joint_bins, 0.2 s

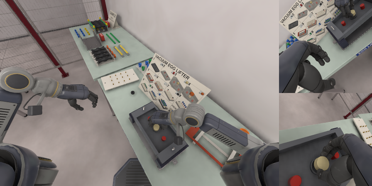R joints 75 55 -112 125 58 -58 -13, 317 -93 105, 0 0 -100, 40 92 0, 27, tips 15 26 124, 24 67 125, 6 67 125, -10 42 56, -22 41 51. L joints 82 65 -68 117 97 -90 -33, 357 239 254, 0 0 -100, -43 91 0, 38, tips 15 -20 125, 24 -73 125, 6 -74 125, -10 -40 66, -21 -39 60. Torso joints 671. Base. Head 0 52. Camera 107 1 675, 61 0 -79, 0 -100 0

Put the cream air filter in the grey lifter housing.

126 128 128 124 130 127 127 31 128 128 128 128 128 128 128 128 128 128 128 128 128 128 128 128 128 128 128 128 128 128 102 128 128 128 128 128 128 128 128 128 128 128 128 128 128 128 128 128 128 128 128 128
